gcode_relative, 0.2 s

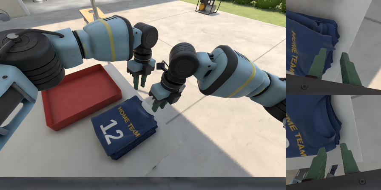R 439 -60 159, -3 20 -98, 52 -83 -19, 28. L 555 16 161, -17 10 -98, 61 -77 -19, 28. Base. Head 0 50. Camera 189 0 530, 64 0 -77, 0 -100 0

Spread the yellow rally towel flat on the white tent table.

T1 G91 G1 X-0.1 Y0.3 Z4.8 A-0.4 B-0.6 C0.0 S27.7
T2 G91 G1 X0.0 Y0.3 Z3.6 A-0.9 B-0.6 C-0.1 S28.2
